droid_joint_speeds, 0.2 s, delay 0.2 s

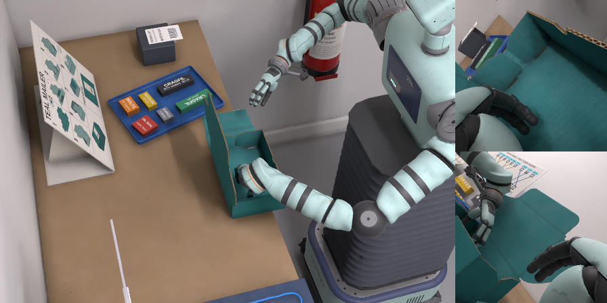R joints -5 57 -10 127 77 -16 -21, 424 -221 894, 53 40 -74, 55 50 67, 62, tips 13 2 104, 17 77 105, 3 77 105. L joints 61 29 -46 75 102 -79 -23, 541 29 832, 3 0 -100, -6 100 0, 47, tips 12 -10 104, 18 -70 105, 3 -69 105. Torso joints 228. Base. Camera 921 1069 2307, -19 -61 -77, -96 28 2

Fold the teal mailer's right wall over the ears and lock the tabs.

[0.01, -0.17, -0.65, -0.64, -0.89, 1.58, -0.24, 0.23, 0.000, 0.000, 0.000, 0.000, 0.000, 0.000, 0.000, 0.000, 0.000, 0.00, 0.01, 0.00, 0.03, 0.00, 0.00, 0.02, 0.41, 0.000, 0.000, 0.000, 0.000, 0.000, 0.000, 0.000, 0.000, 0.000, -0.002, 0.000, 0.000, 0.00]
